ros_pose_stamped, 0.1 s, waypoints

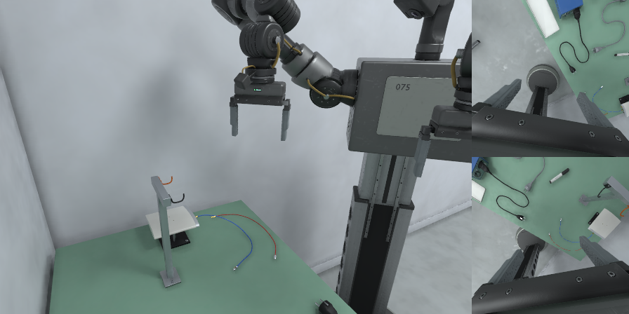R 383 -407 483, 0 0 -100, 0 -100 0, 110. L 458 -17 463, 0 0 -100, 0 -100 0, 110. Base. Camera 1039 -259 696, -88 -28 -38, -30 95 0
right_pose: {position: {x: 0.3827, y: -0.4073, z: 0.4832}, orientation: {x: -1.000, y: 0.000, z: 0.000, w: 0.001}}
right_gripper: {position: 0.1100}
left_pose: {position: {x: 0.4582, y: -0.0171, z: 0.4635}, orientation: {x: -1.000, y: 0.000, z: 0.001, w: 0.001}}
left_gripper: {position: 0.1100}
base: {forward: 0.0000, left: 0.0000, turn_left: 0.000}

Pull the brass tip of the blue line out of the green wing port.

right_pose: {position: {x: 0.3790, y: -0.4118, z: 0.4759}, orientation: {x: -1.000, y: 0.000, z: 0.000, w: 0.000}}
right_gripper: {position: 0.1060}
left_pose: {position: {x: 0.4573, y: -0.0164, z: 0.4639}, orientation: {x: -1.000, y: 0.000, z: 0.000, w: 0.000}}
base: {forward: -0.0003, left: 0.0000, turn_left: 0.000}
